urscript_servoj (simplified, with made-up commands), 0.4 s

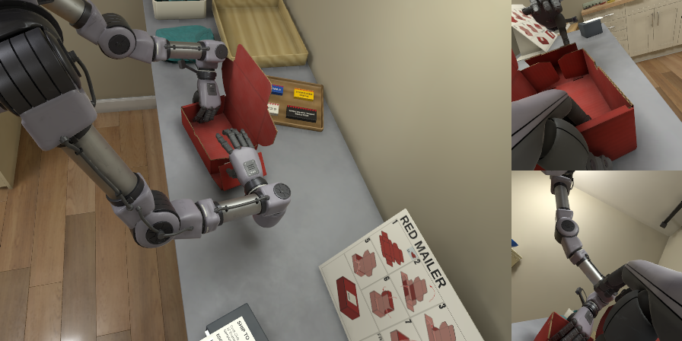R joints 11 20 67 114 -93 -100, 423 -164 129, 8 84 -53, 5 53 85, 96, tips 16 -9 123, 26 102 125, 5 106 125, -16 106 122, -40 102 103. L joints 36 -9 38 28 -93 -86, 463 87 19, -33 7 -94, 11 99 3, 4, tips 16 -31 125, 21 -50 125, 5 -51 123, -11 -51 118, -29 -50 109. Torso joints 678. Base. Camera 27 -720 986, 41 44 -80, 83 -55 12
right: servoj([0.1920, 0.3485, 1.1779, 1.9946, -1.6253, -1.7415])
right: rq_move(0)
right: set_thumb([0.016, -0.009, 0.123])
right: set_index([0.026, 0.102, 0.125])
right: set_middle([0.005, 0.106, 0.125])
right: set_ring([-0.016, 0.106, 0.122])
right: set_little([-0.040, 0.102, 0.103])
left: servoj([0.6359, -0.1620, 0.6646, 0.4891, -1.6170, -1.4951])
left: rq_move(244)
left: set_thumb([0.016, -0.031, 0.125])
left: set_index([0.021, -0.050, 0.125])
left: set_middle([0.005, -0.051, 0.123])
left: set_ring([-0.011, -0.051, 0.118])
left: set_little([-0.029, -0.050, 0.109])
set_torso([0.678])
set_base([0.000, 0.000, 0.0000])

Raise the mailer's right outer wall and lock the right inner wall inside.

right: servoj([0.1787, 0.3534, 1.2174, 1.9708, -1.6071, -1.7192])
right: rq_move(34)
right: set_thumb([0.015, 0.001, 0.125])
right: set_index([0.026, 0.099, 0.125])
right: set_middle([0.005, 0.100, 0.125])
right: set_ring([-0.016, 0.101, 0.122])
right: set_little([-0.039, 0.099, 0.105])
left: servoj([0.6392, -0.1547, 0.6241, 0.4962, -1.6011, -1.4973])
left: rq_move(255)
left: set_thumb([0.017, -0.053, 0.117])
left: set_index([0.020, -0.042, 0.121])
left: set_middle([0.005, -0.049, 0.123])
left: set_ring([-0.011, -0.055, 0.121])
left: set_little([-0.029, -0.049, 0.110])
set_torso([0.677])
set_base([0.000, 0.000, 0.0005])
